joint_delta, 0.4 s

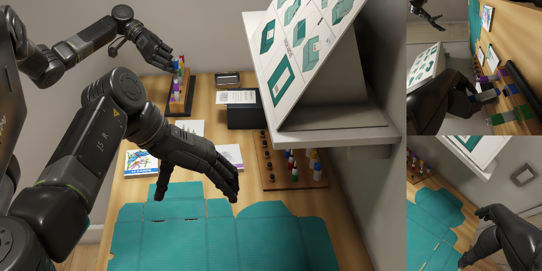R joints 89 60 -78 133 61 -87 72, 407 -199 262, 0 0 -100, 100 0 0, 96, tips 15 -12 123, 21 106 124, 4 106 125, -13 107 122, -28 104 102. L joints 2 49 37 69 101 -93 -140, 396 568 126, 79 -6 -62, 1 100 -9, 7, tips 15 -31 124, 15 -61 125, 7 -44 67, -10 -41 59, -22 -41 54. Torso joints 314. Base. Camera 384 -882 807, 5 84 -54, 99 -9 -5

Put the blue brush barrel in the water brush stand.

L516502479474488485385493t500496499i501505499m500500500r500500500l500500500 B500500500
